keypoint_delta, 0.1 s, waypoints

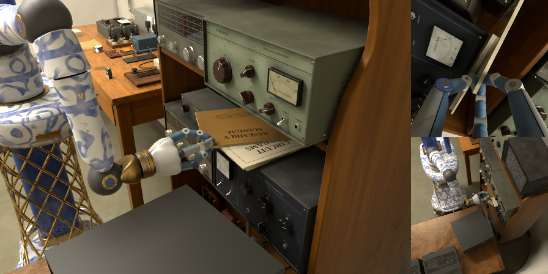R -8 448 745, 85 0 52, 1 -100 0, 6, tips 0 -13 146, 10 7 146, -6 6 148. Camera 608, -2 50 87, 100 3 0

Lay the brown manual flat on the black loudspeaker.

R500500502501506498501497498t500523486i474484480m526482476
